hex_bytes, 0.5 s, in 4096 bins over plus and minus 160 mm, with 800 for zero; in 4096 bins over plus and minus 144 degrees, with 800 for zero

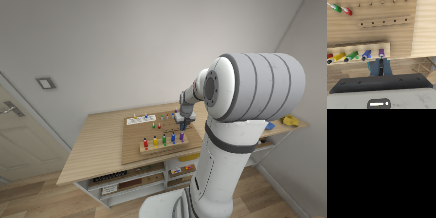R 122 513 460, 0 100 1, 97 0 23, 10. Base. Camera 679, 0 62 79, 100 0 0

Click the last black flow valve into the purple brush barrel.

8017F980F800800800FF2800800800
